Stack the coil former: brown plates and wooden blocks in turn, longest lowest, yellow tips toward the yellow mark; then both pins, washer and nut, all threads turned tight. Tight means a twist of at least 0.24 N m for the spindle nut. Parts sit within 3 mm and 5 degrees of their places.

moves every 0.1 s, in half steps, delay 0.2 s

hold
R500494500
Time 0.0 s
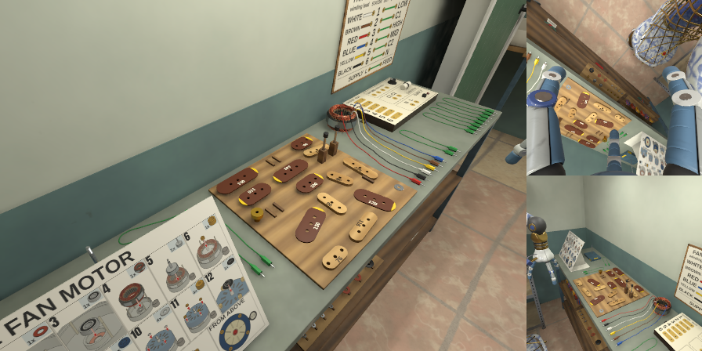C540 R634578354500600500442500419142t500418647i571541647m429541647e640493276

R500484500e500484500
R500474500e500472500
R500476500e500472500
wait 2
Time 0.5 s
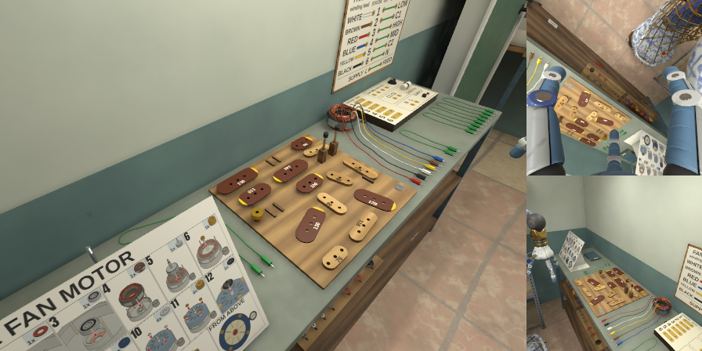C540 R634573354500600500442500419142t500418647i571541647m429541647e639489276

hold
hold
hold
B504498500
B511494500
B518489500
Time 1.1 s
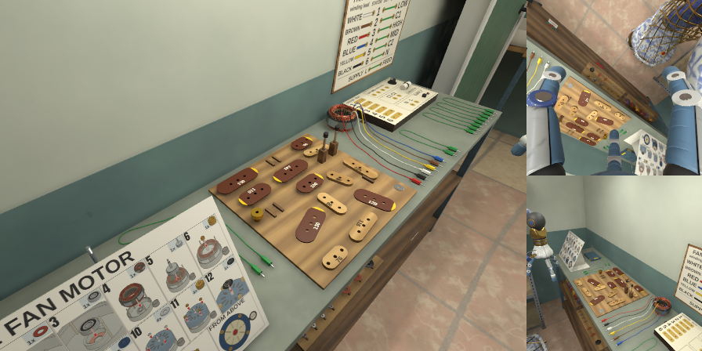C540 R634573354500600500442500419142t500418647i571541647m429541647e639488276

B525484500
B531481501
B537478501
B541476500
B543474500
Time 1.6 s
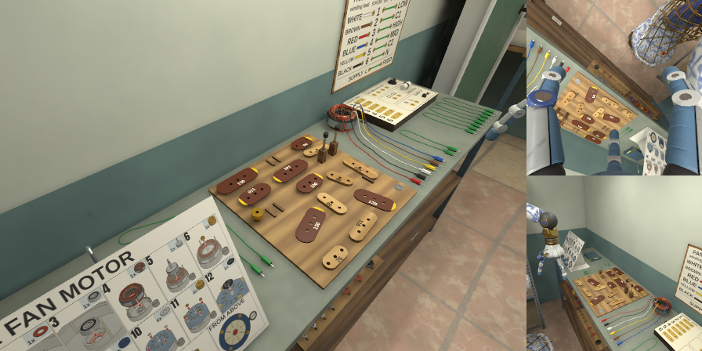C540 R627573370500600500442500418142t500418647i571541647m429541647e632488292

B545473501
B546472501
B545473500
B543475500
R501498498 B539477501
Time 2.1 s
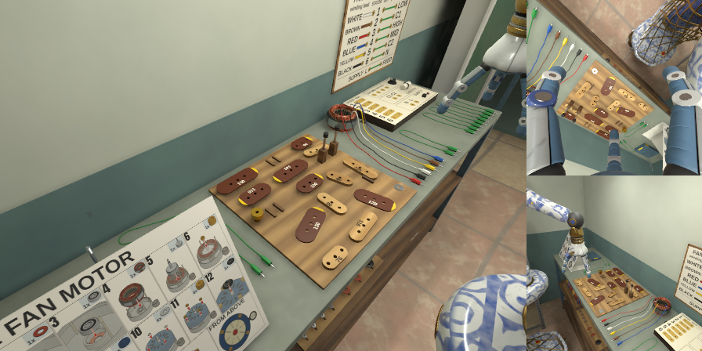C540 R614573399500600500442500418142t500418647i571541647m429541647e621488318

B534479501
B529482500
B523486500
B516490500
B509495500
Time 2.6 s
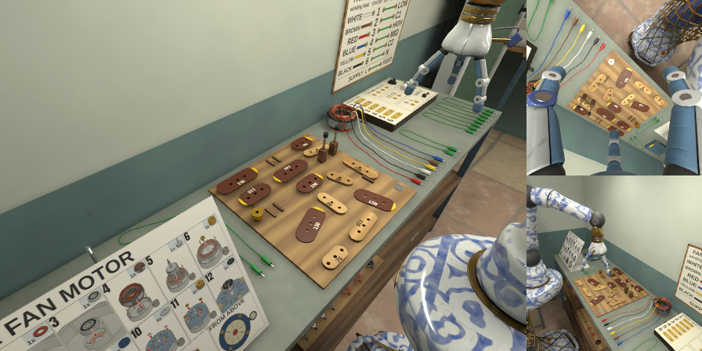C540 R607573415500600500442500418142t500418647i571541647m429541647e613488337

hold
hold
hold
hold
hold
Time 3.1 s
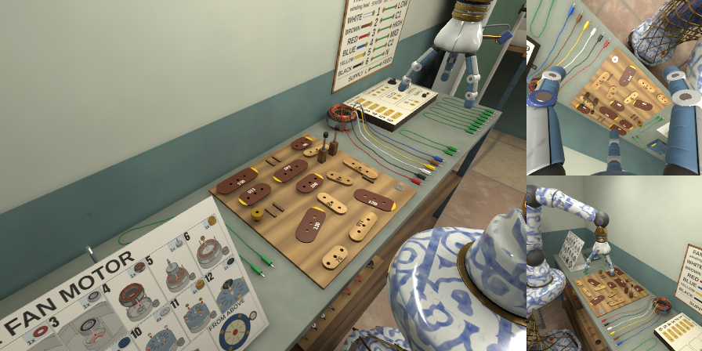C540 R606573417500600500442500418142t500418647i571541647m429541647e611488339

hold
R483496502t500503500i498499500m502499500
R462494503t500508500i493496500m507496500
R439498505t500512500i490494500m510494500
R422506507499502502500t500510500i491495500m509495500
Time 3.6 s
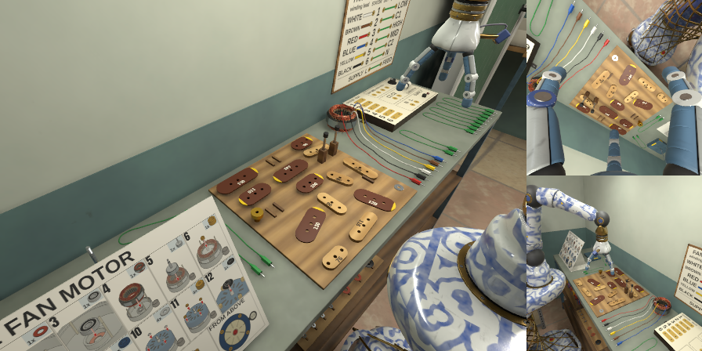C540 R602573417500600500442500418140t500422647i568539647m432539647e611489340

R411514510496504503500t500508500i491495500m509495500
R408518509494504503500t500506500i491495500m509495500
R408520509493506505500t500505500i491495500m509495500
R410520510494508508500t500506500i491495500m509495500
R410520510494508508500t500507500i491495500m509495500
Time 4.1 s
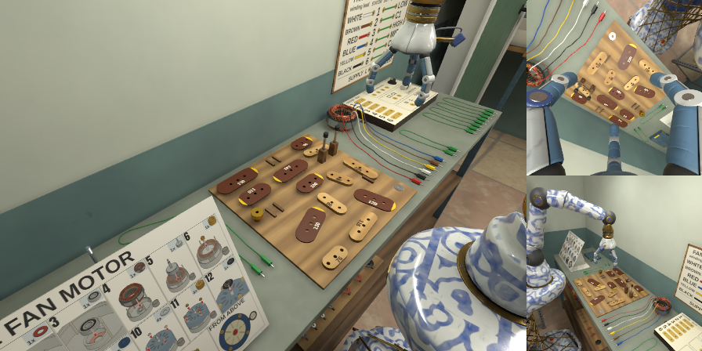C540 R578576419499600496439496421108t500436647i553531647m447531647e607492349

R410522508492506507500t500507500i491494500m509494500
R410522508492506507500t500508500i491494500m509495500
R410522510494508508500t500508500i496498500m504498500
R410520510494508508500t500508500i496498500m504498500
R410520508494508508500t500508500
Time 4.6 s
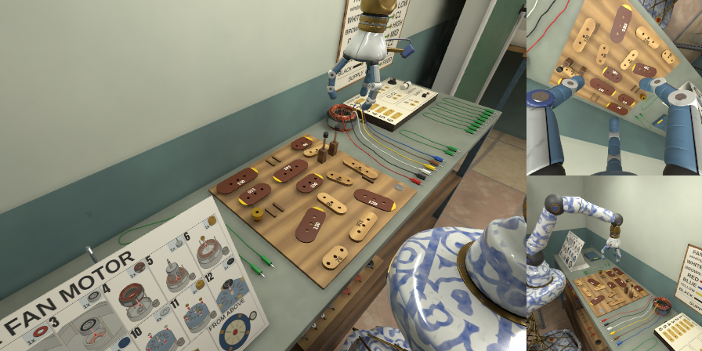C540 R553582421492599489435486426082t500447647i541523647m459524647e601499362

R410522508495508506500t500500499i494496499m506496499
R410522508495508506500t500509498i484491496m516491496
R410522510494508508500t500502500i498499500m502499500
R412524509493508510500i504503501m496503501
R414530510494508508500t500499501
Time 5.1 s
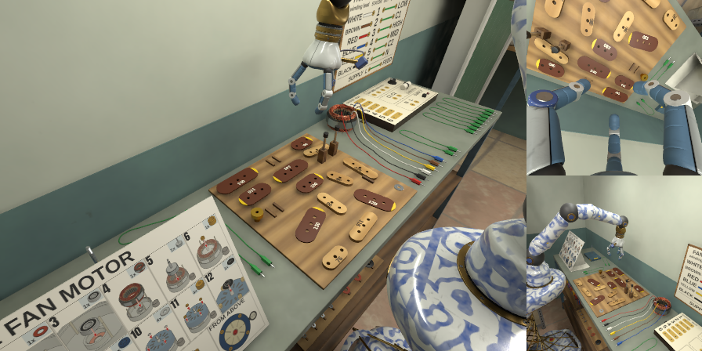C540 R528588423486598483430478432059t500457646i530517645m470517645e589510374

R416534511494508508500i505503500
R419542508494506508500m498501500
R424550508495506509500
R431560507496506507500
R440568507497506505500
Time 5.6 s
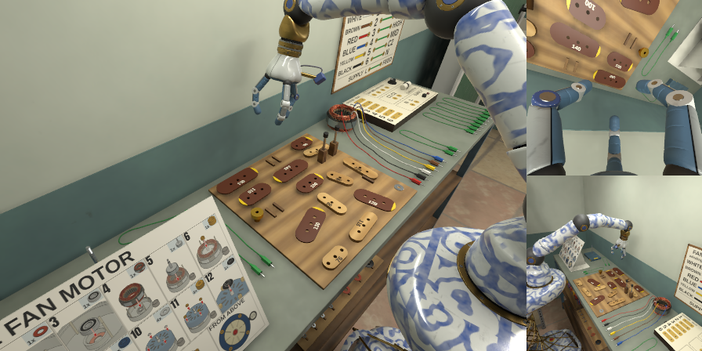C540 R505599425479595477428469438072t500456647i538522646m462522647e575526382

R449576507498504504500
R456580507500502504500
R466586505501502503500
R476588503
R486586502
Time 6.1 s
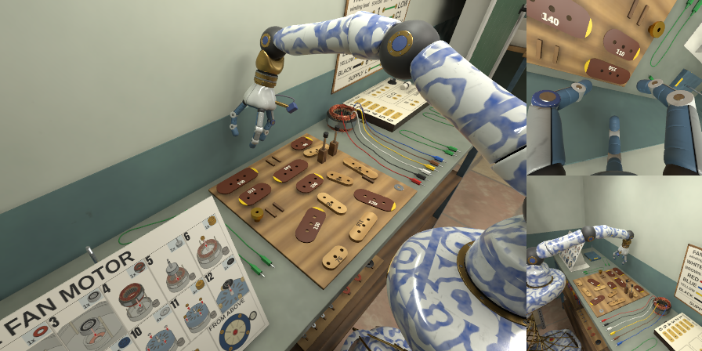C540 R492620426475594476427466441073t500456647i539523646m462522647e564545386

R495580502
R497562501
R497544501
R500522500
hold
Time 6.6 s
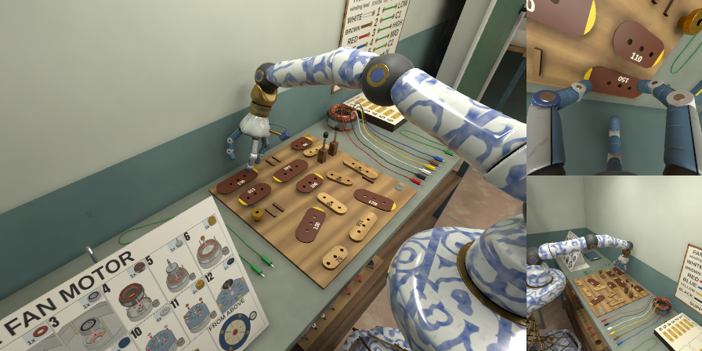C540 R489639427475594476427466441073t500456647i539523646m462522647e561557387

hold
hold
Rt500511500i497498500m494503500
Rt500509504
Rt500517499
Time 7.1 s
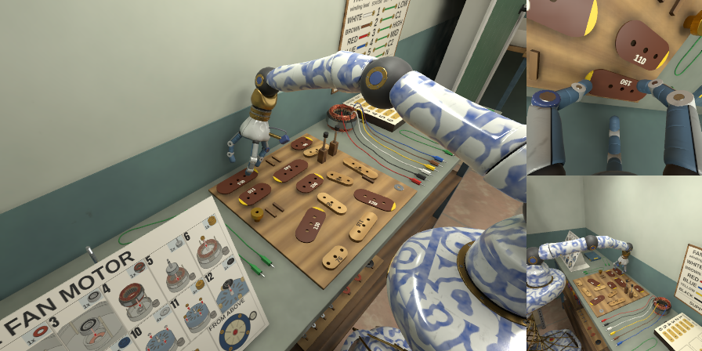C540 R489640427475594476427466441072t500458647i538522646m461523647e561557387

Rt500526491m498501500
Rt500528488
Rt500525485
Rt500520487
Rt500517488
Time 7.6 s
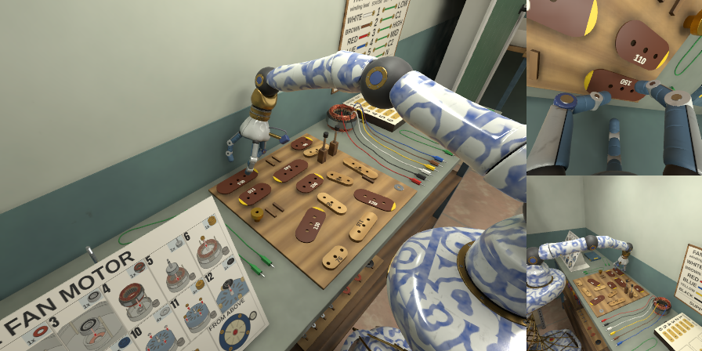C540 R489639427475594476427466441047t500497634i536521646m456525647e561557387

Rt500515490
Rt500513490
Rt500512489
Rt500512483
R500502500t500510486
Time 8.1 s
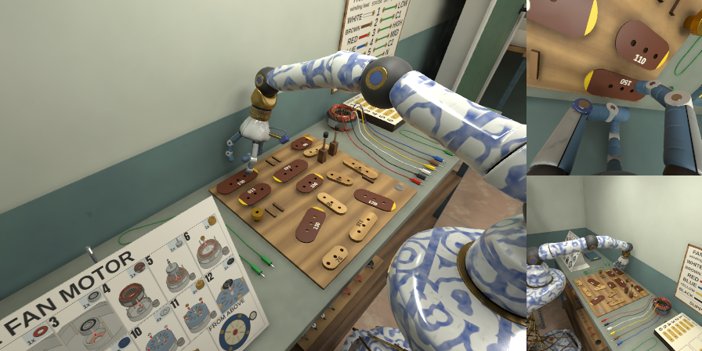C540 R489639427475594476427466441058t500520617i536521646m456525647e561557387

R501518498t500506491
R501536494t500502494
R501544494500498500500
R500542496t500500496
R501532498t500500496
